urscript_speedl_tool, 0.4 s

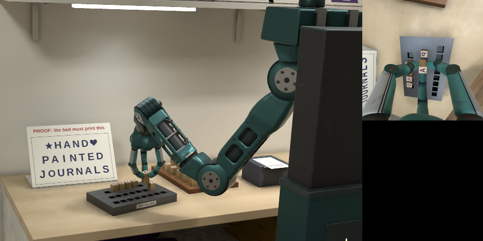R -81 564 1764, 3 98 19, 19 18 -97, 18, tips 0 -17 152, 16 9 152, -14 8 152. Base. Camera 649, 1 22 98, 100 -5 0

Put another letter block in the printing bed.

speedl(in_tool([-0.003, 0.007, 0.044, 0.00, -0.03, -0.01]), a=5)
rq_move(251)
set_thumb([0.000, 0.000, 0.000])
set_index([0.000, 0.000, 0.000])
set_middle([-0.003, 0.000, 0.000])
set_base([0.000, 0.000, 0.000])
